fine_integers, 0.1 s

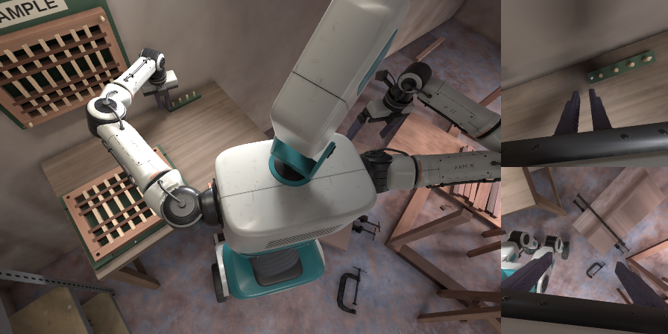R 225 -370 1039, 0 0 -100, 0 -100 0, 128. L 627 289 873, 14 3 -99, 23 -97 0, 19. Base. Camera -162 194 1729, 45 -19 -87, -24 -97 9
22502,-36986,103865,31399,0,33,12800,62691,28884,87278,-30962,-3559,-2264,1919,0,0,0

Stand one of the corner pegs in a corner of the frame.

22510,-36978,103859,31410,-2,23,12800,65931,26764,87161,-30497,-5604,-2531,1919,0,0,1
